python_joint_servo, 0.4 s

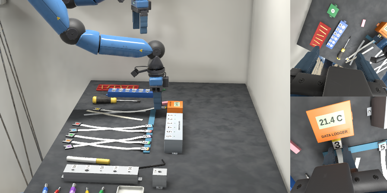R joints 10 30 52 -2 -79 15, 607 -311 44, 5 -4 -100, -40 -91 2, 23. L joints -28 48 67 0 -115 28, 610 -62 303, 0 0 -100, 0 -100 0, 94. Torso joints 831. Camera 10 -2003 716, 29 90 -33, 95 -31 0
right.servo_j([0.166, 0.525, 0.902, -0.032, -1.374, 0.254])
right.gripper.move(0.023)
left.servo_j([-0.484, 0.835, 1.166, 0.000, -2.000, 0.484])
left.gripper.move(0.094)
torso.move(0.831)

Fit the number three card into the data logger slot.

right.servo_j([0.170, 0.561, 0.835, -0.030, -1.349, 0.257])
right.gripper.move(0.000)
left.servo_j([-0.484, 0.841, 1.150, 0.000, -1.993, 0.483])
